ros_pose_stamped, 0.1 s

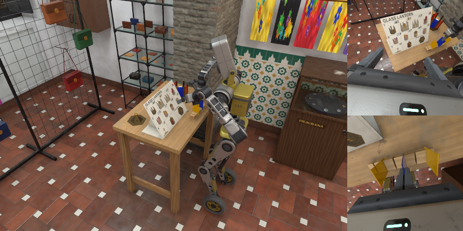R 288 -141 121, 0 0 -100, -10 -99 0, 2. L 205 335 406, 66 -41 -63, -58 -81 -9, 110. Base. Camera -295 1506 1223, 36 -72 -59, -89 -45 -1
right_pose: {position: {x: 0.2877, y: -0.1412, z: 0.1212}, orientation: {x: -0.999, y: 0.052, z: 0.001, w: 0.002}}
right_gripper: {position: 0.0018}
left_pose: {position: {x: 0.2053, y: 0.3349, z: 0.4062}, orientation: {x: 0.854, y: -0.294, z: 0.419, w: 0.094}}
left_gripper: {position: 0.1100}
base: {forward: 0.0000, left: 0.0000, turn_left: 0.000}

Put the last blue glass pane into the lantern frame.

right_pose: {position: {x: 0.2914, y: -0.1437, z: 0.1564}, orientation: {x: -0.999, y: 0.050, z: 0.001, w: 0.001}}
right_gripper: {position: 0.0000}
left_pose: {position: {x: 0.2051, y: 0.3350, z: 0.4062}, orientation: {x: 0.854, y: -0.294, z: 0.419, w: 0.094}}
